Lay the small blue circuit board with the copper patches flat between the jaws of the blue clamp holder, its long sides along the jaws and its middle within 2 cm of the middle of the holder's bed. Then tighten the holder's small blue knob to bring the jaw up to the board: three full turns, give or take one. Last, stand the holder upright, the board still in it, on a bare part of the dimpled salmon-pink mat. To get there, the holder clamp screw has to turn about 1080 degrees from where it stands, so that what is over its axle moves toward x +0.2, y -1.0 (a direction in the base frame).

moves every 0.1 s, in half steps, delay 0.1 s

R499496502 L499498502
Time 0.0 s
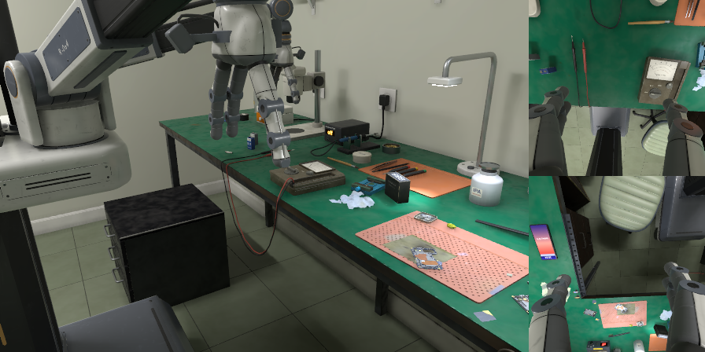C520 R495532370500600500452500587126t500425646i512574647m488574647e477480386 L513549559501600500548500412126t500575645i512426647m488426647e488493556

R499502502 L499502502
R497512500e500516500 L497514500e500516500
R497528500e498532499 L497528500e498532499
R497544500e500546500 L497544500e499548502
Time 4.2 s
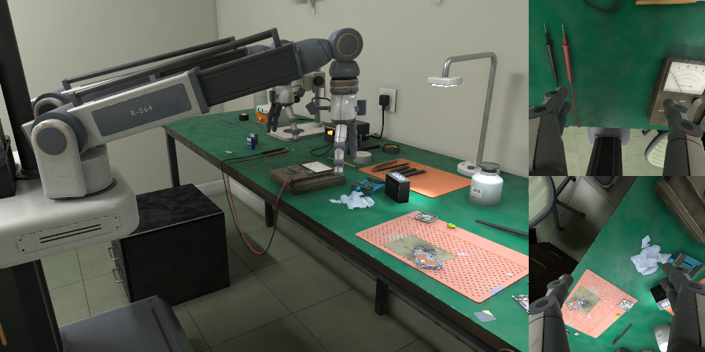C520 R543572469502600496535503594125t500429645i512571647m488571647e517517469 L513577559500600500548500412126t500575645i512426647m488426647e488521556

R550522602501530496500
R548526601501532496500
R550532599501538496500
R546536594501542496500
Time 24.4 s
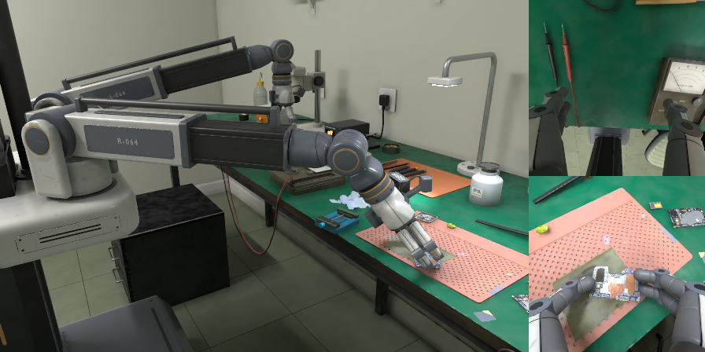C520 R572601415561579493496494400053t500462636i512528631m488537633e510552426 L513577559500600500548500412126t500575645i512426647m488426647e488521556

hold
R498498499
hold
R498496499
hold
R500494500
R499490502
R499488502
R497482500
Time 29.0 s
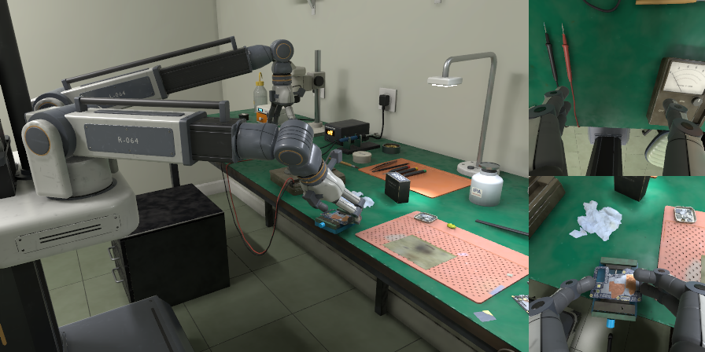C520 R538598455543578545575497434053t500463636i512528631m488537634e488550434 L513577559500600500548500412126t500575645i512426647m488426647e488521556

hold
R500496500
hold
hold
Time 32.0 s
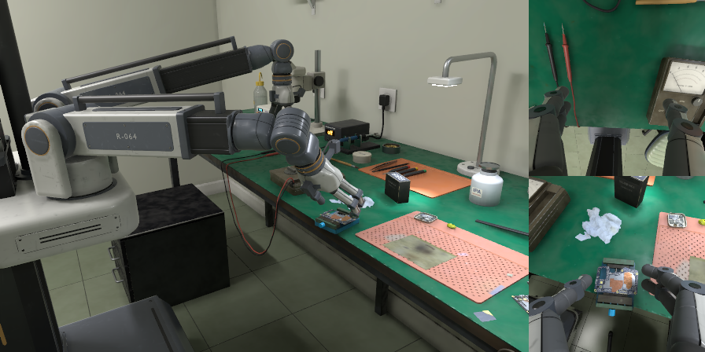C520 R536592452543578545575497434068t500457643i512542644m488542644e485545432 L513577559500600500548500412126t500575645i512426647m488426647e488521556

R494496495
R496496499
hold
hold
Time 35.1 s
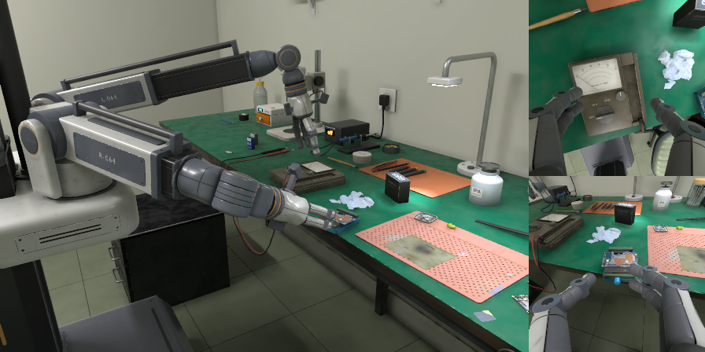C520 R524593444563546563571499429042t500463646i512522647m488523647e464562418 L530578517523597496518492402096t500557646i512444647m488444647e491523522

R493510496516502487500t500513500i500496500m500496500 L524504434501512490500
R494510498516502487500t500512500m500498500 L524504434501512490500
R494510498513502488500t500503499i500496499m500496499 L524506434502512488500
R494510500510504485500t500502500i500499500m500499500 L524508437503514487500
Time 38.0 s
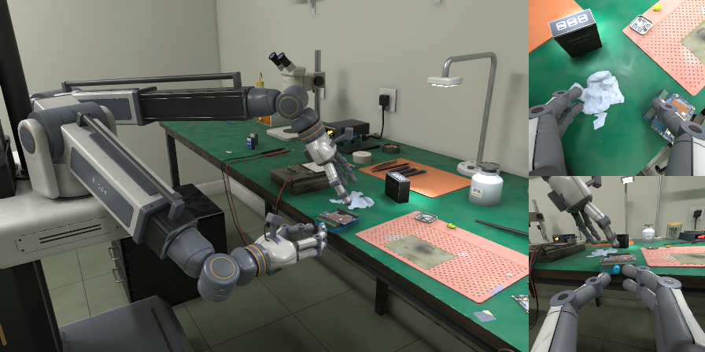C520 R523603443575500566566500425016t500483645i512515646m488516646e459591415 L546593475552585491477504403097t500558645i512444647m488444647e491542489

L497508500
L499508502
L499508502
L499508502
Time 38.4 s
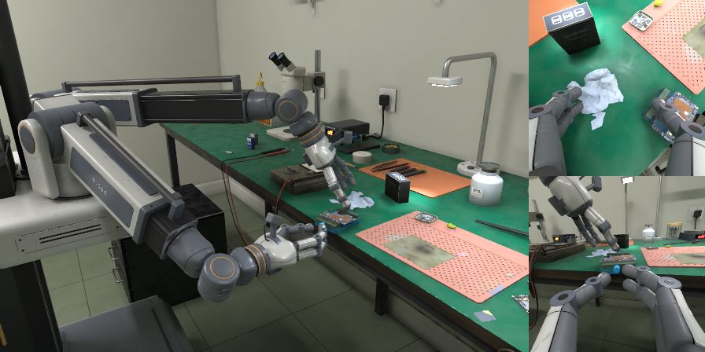C520 R523603443575500566566500425016t500483645i512515646m488516646e459591415 L546595474552585491477504403097t500558645i512444647m488444647e490544488

L499510502
hold
hold
hold
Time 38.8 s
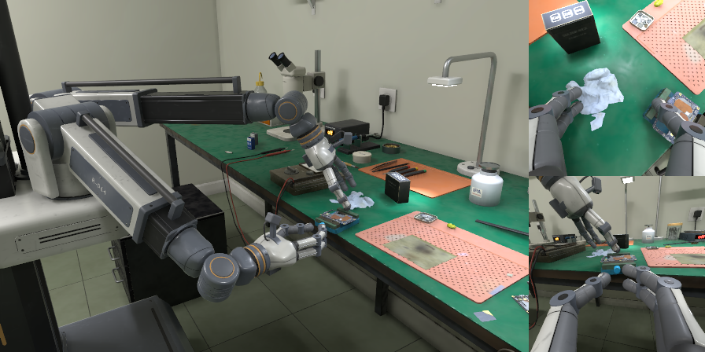C520 R523602443575500566566500425016t500483645i512515646m488516646e459591415 L546595475552585490477502403098t500559645i512444647m488444647e490544489

hold
hold
Lt500499501
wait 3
R500498503
R503500505
R505502507
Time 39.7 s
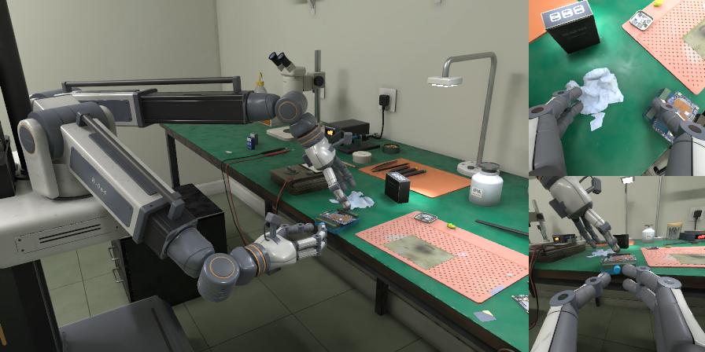C520 R523602443575500566566500425016t500483645i512515646m488516646e459591416 L546595475552585490477502403098t500558646i512444647m488444647e491544489

R506502508
R506502508
R506500508
R506498508 Lt500498500
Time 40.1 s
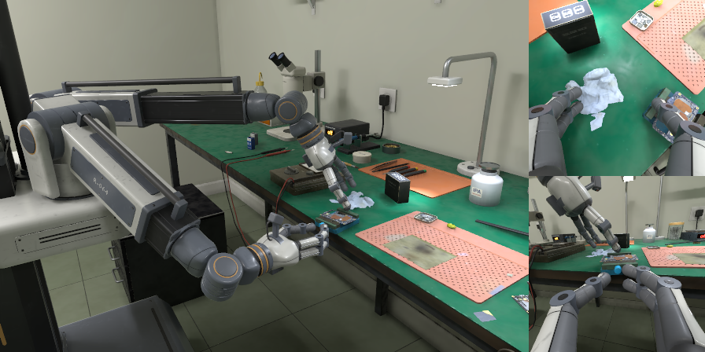C520 R524603444575500566566500425016t500483645i512515646m488516646e460591417 L546595475552585490477502403098t500558646i512444647m488444647e491544489

R506498508
R505498507
R505498504
R500498500
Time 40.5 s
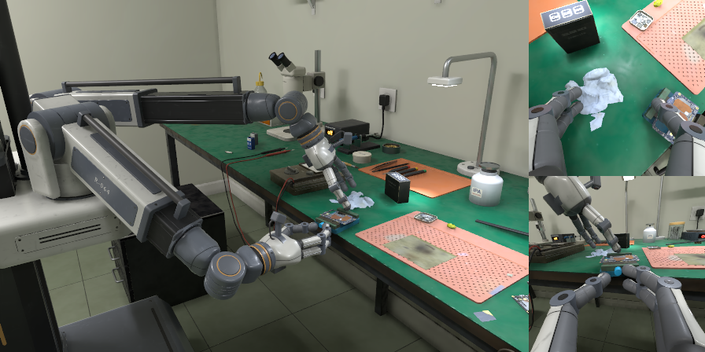C520 R525603445575500566566500425016t500482645i512515646m488516646e461591418 L546595474552585490477502403097t500558645i512444647m488444647e491544489

hold
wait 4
R499496502t500505500i500496500m500496500
R498494499
Rt500505500i500496500m500496500
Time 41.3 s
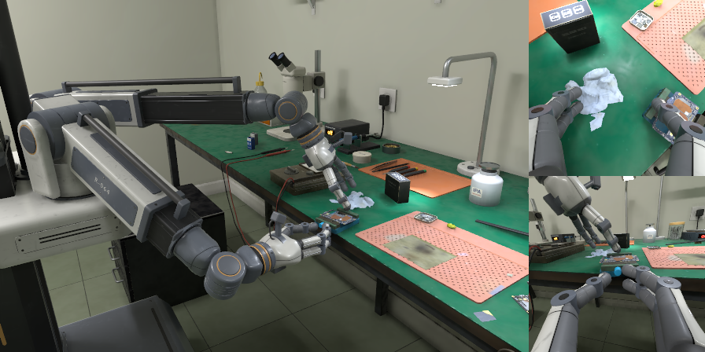C520 R525603445575500566566500425012t500485645i512514646m488514646e461591417 L546595474552585490477502403097t500558645i512444647m488444647e491544489

Rt500505500i500495500m500496500
R499498502t500505500m500496500 Lt500499501
Rt500505500i500501500m500496500
Rt500499500m500495500
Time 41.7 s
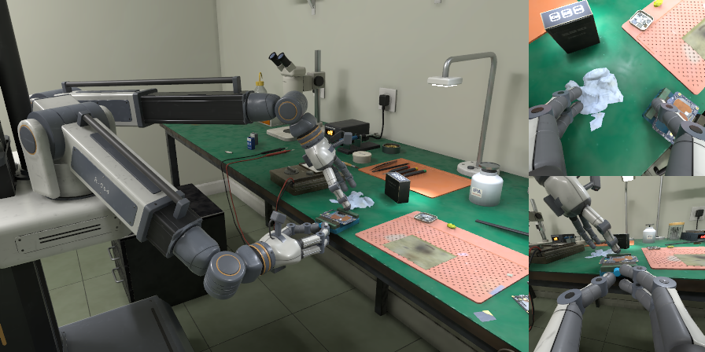C520 R525603445575500566566500425003t500490646i512512647m488510646e461591417 L546595475552585490477502403097t500558645i512444647m488444647e491544489

R499498502506500505500m500495500
R497498503537500531500t500503499i500497499m500500499 Lt500498501
R496498505568500560500t500507497i500494498m500499498
R496496505587500576500t500511496i500491497m500497498
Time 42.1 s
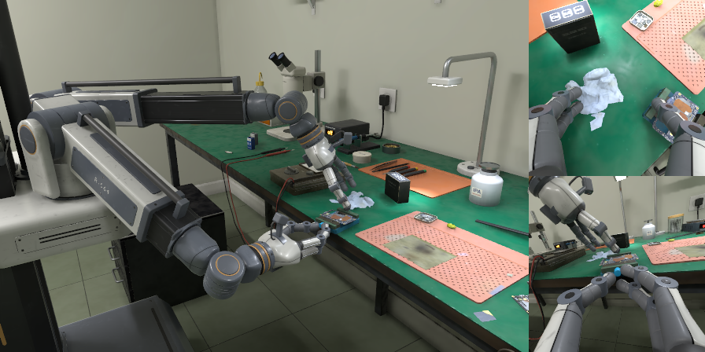C520 R525603445575500566563530428001t500492645i512512647m488506645e460591418 L546595475552585490477502403097t500558646i512444647m488444647e490544489

R496494505592500580500i500491497m500495498
R497494503592500580500m500496499
R497494503592500580500
R499492502592500580500 Lt500498500
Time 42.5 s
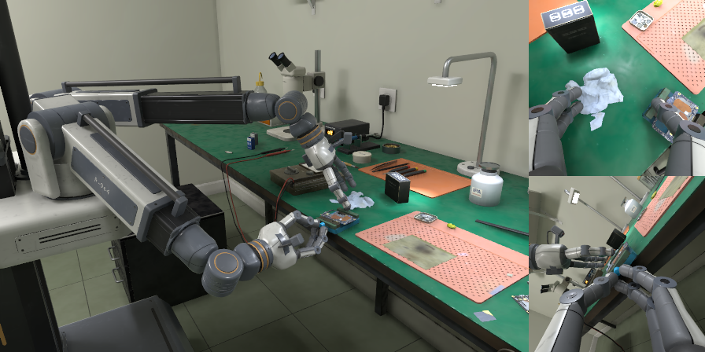C520 R524602446575499566527591470000t500493645i512511646m488503645e459590418 L546595475552585490477502403097t500558646i512444647m488444647e491544489

R502492501591500582500
R503494500591500582500
R501494498592500583500
R503494497594502581500
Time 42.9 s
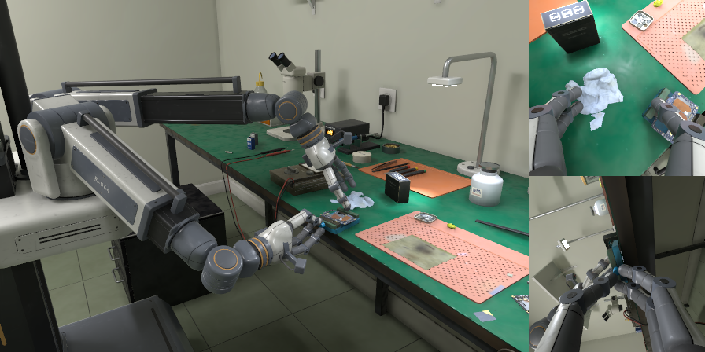C520 R524600446575500566479595524000t500493645i512510646m488503645e459589418 L546595474552585490477502403097t500558646i512444647m488444647e491544489

R504496498592502580500t500509496
R505498497592500580500
R505500497592500580500
R505502497592500583500
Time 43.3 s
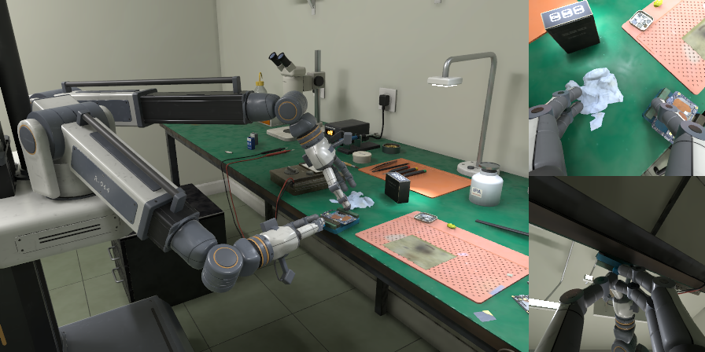C520 R525599445576499565437529573000t500493645i512510646m488503645e460588418 L546595474552585490477502403097t500558645i512444647m488444647e491544489

R504502498586500578500
R503504500557498551500
hold
R499504504505500504500
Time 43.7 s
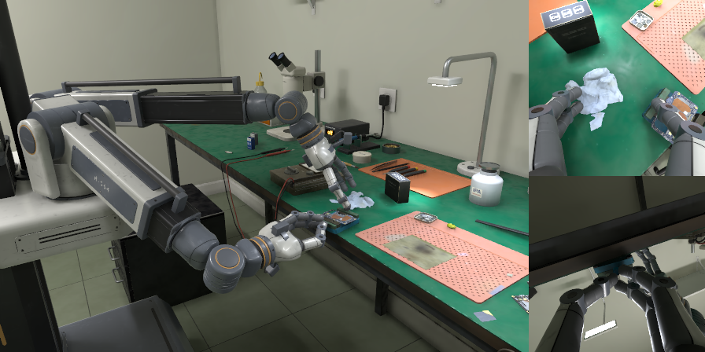C520 R526599444575500566436475573000t500493645i512511646m488503645e461588417 L546595474552585490477502403097t500558645i512444647m488444647e491544489

R499502504 Lt500499501
hold
R500498500
Lt500499500
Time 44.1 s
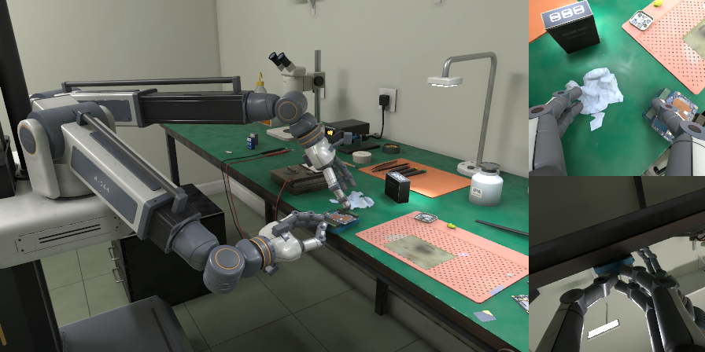C520 R526599444576500565437474573000t500493645i512511646m488503645e460588417 L546595475552585490477502403097t500558646i512444647m488444647e490544489

hold
hold
R500498500500500500500 Lt500499500
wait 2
Ri500491497
hold
R500500503t500504498i500495498m500499499
R499502504t500499500i500500499m500499500 Lt500499501
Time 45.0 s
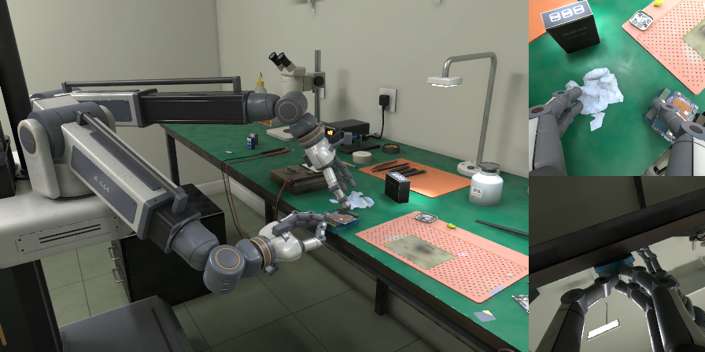C520 R526599444576500565437474573000t500494645i512511647m488503645e460588417 L546595475552585490477502403098t500558645i512444647m488444647e491544489

R498504506t500498500i500502500m500501500
Rt500497500i500503500m500503500
R499502504497498500500t500497500i500504500m500505500
Rt500494500i500505500m500508501
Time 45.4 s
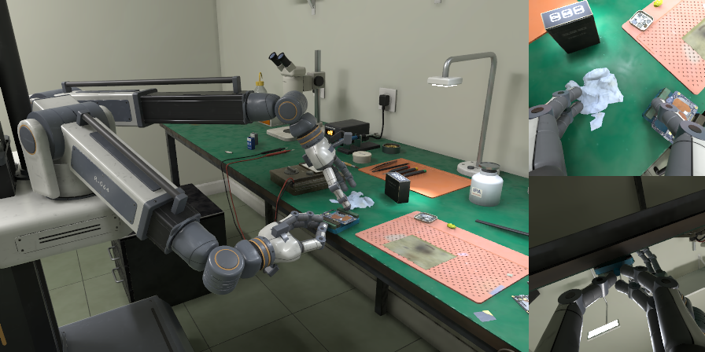C520 R525600444576500565437474573002t500490645i512514647m488506645e460588417 L546595475552585490477502403097t500558646i512444647m488444647e490544489

Rt500493500i500501500m500508501
R500498503t500493500m500506501
Rt500497500m500504501
hold
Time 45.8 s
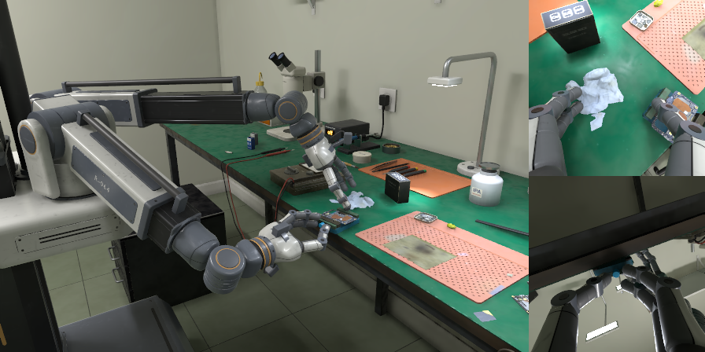C520 R525600445575500566436475573014t500483645i512515647m488513646e460588417 L546595475552585490477502403098t500558646i512444647m488444647e491544489

R498498499497500497500t500501500
R497498500492500494500
R497498500475500477500
R496498502451500456500
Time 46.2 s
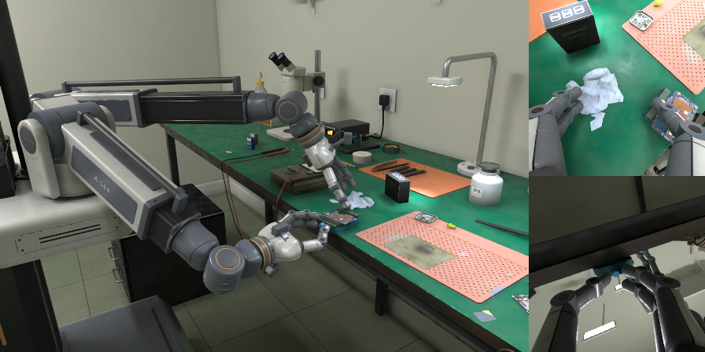C520 R525600445575500566436480574014t500484645i512515647m488514646e460588417 L546595475552585490477502403098t500558646i512444647m488444647e490544489

R495498503429500438500
R495498506419500429500
R496500505413500424500
R496502505410500421500
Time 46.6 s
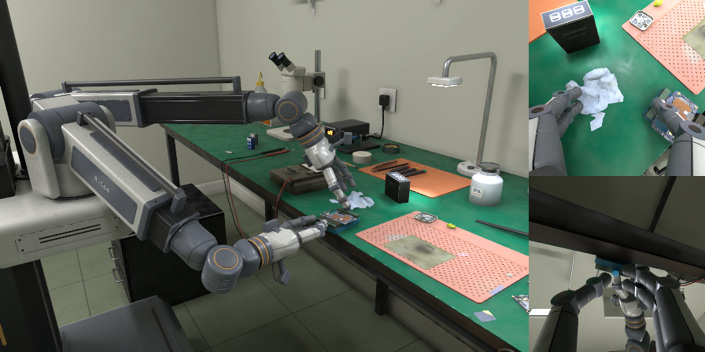C520 R524600445575500566444552564014t500484645i512515647m488514646e459588418 L546595475552585490477502403098t500558646i512444647m488444647e490544489

R496504505410500421500 Lt500499500
R499504504410500421500
R499504502410500421500
R499504502410500421500
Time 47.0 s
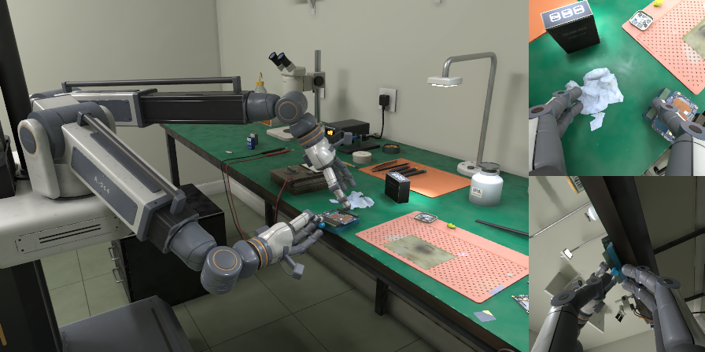C520 R524601446575500566488598514014t500484645i512515647m488514646e459589418 L546595475552585490477502403098t500558645i512444647m488444647e491544489

R499504502410500421500
R500504500410500421500
R501502498410500421500
R503502497410500421500
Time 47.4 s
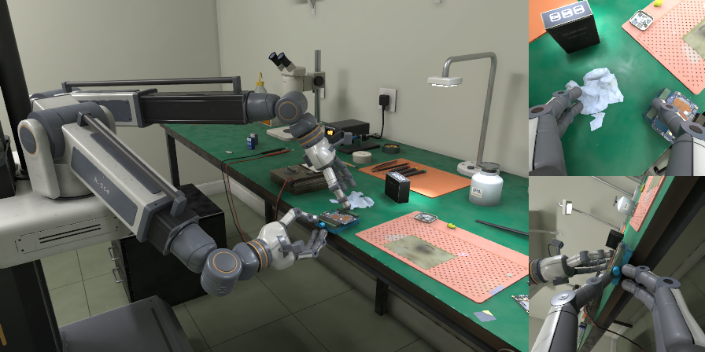C520 R524602446576500566534586461014t500484645i512515647m488514646e459590418 L546595475552585490477502403098t500558645i512444647m488444647e491544489

R503502497410500421500
R503502497410500421500
R503500497411500422500
R504498495411500422500
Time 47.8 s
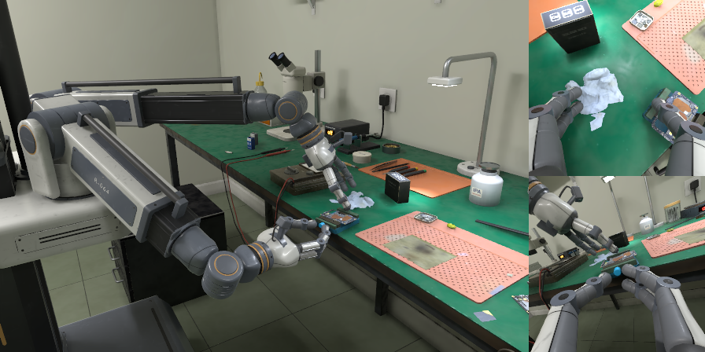C520 R525603445576500565564520426014t500484645i512515647m488514646e460591418 L546595475552585490477502403098t500558645i512444647m488444647e491544489

R504498495410500421500
R504496495410500421500 Lt500499501
R503494497408500423500
R503494497408500423500
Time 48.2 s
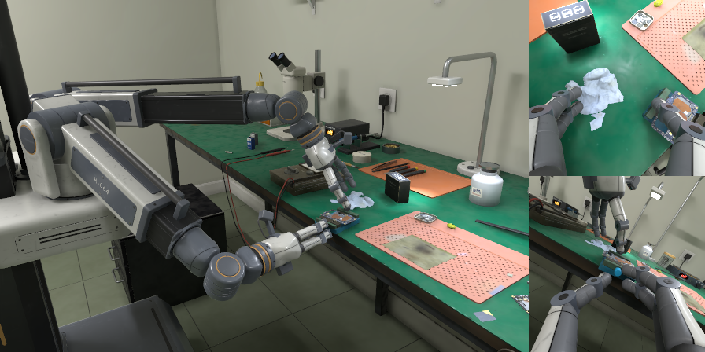C520 R526602444576500566549433444014t500484645i512515647m488514646e461591416 L546595475552585490477502403098t500558646i512444647m488444647e491544489

R501494498410500421500
R501492498410498421500
R500490500410500421500
R500492500410500421500
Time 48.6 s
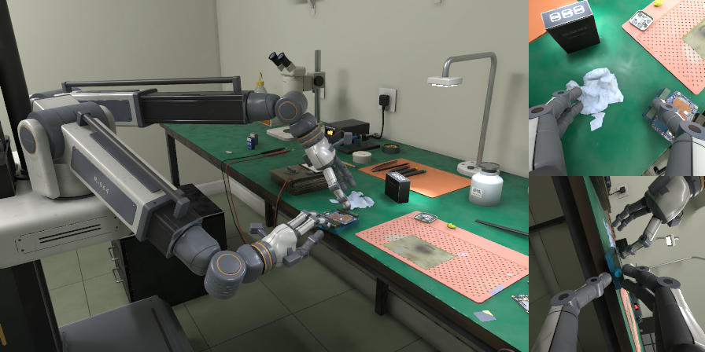C520 R526601444575500566500400500014t500484645i512515647m488514646e461590416 L546595475552585490477502403098t500558646i512444647m488444647e491544489

R499492502410500421500
R497492503410500421500
R497494503429500438500
R499496502462500468500
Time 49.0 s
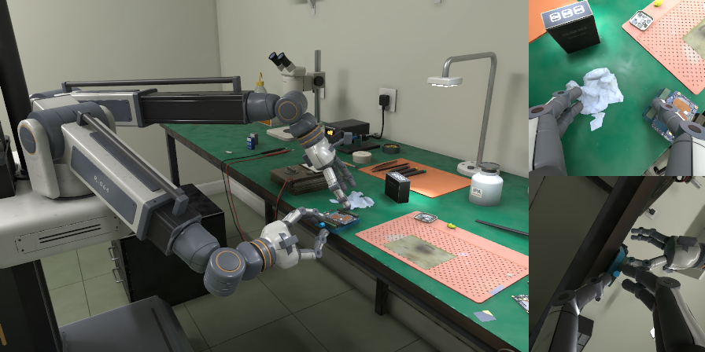C520 R526600444575500566454428553014t500484645i512515647m488514646e461589416 L546595475552585490477502403098t500558646i512444647m488444647e491544489

hold
R499498502498500499500
hold
hold
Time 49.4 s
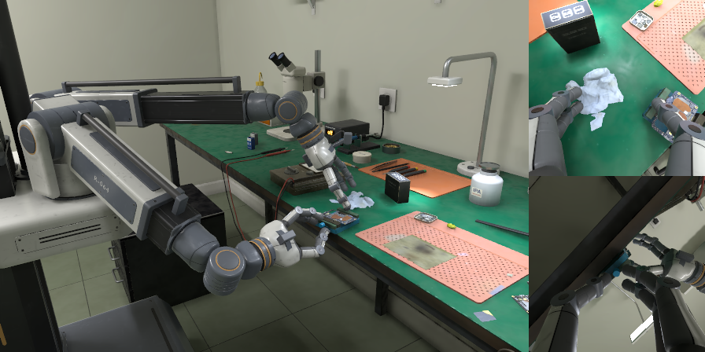C520 R525600444575500566451433556014t500484645i512515647m488514646e461589417 L546595475552585490477502403098t500558646i512444647m488444647e491544489

hold
hold
R500500500
hold
hold
R500498500 Lt500498500
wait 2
R502498501t500504500i500495500m500496500 Lt500499500
R503498503
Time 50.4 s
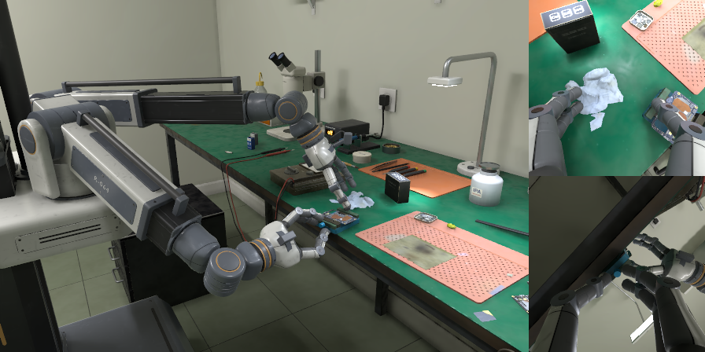C520 R526600444575500566451433556014t500484645i512515647m488514646e461589416 L546595474552585490477502403097t500558645i512444647m488444647e491544489

Rt500504500i500495500m500496500
R500498503t500504500i500495500m500496500
Rt500504500i500500499m500496500
R499498502506500505500t500504500i500500499m500496500
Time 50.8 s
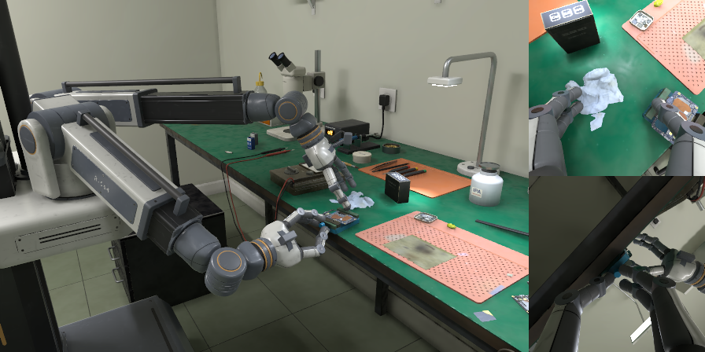C520 R526600444575500566451433556005t500488645i512511647m488510646e461589417 L546595475552585490477502403098t500558645i512444647m488444647e491544489

R500500500534500531500t500499500m500496500
R501502498566500558500t500502499i500497499m500499499
R501504498584500574500t500505497i500494498m500498498 Lt500498501
R500504500589500578500t500509496i500492497m500496497
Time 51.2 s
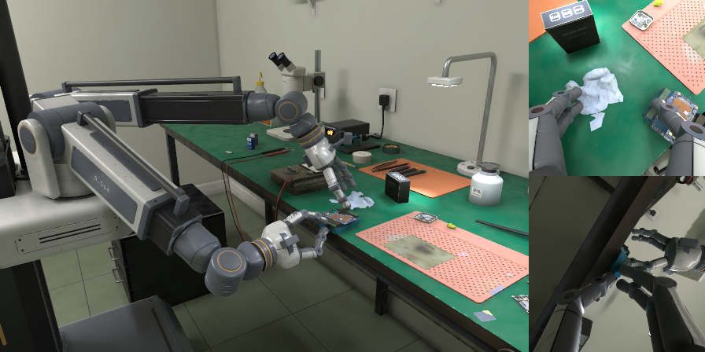C520 R526601444575500566466414539002t500489645i512511646m488506646e461589416 L546595475552585490477502403098t500558645i512444647m488444647e491544489

R500504500590500579500i500491497m500496498
R499504502590500579500
R499504502590502579500
R499504502590502579500
